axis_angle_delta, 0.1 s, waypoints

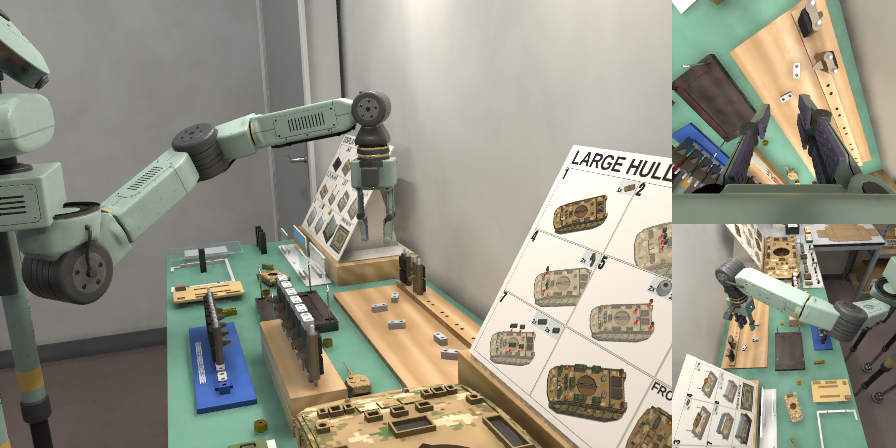R 801 57 970, -1 0 -100, 86 -50 -1, 36. Base. Camera 412 -1143 1275, 24 95 -22, 96 -26 -6

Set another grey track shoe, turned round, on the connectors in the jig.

position: 3.7 0.4 -0.5; rotation: 0.02 -0.03 1.00 20.2
base: 0.0 0.0 0.0
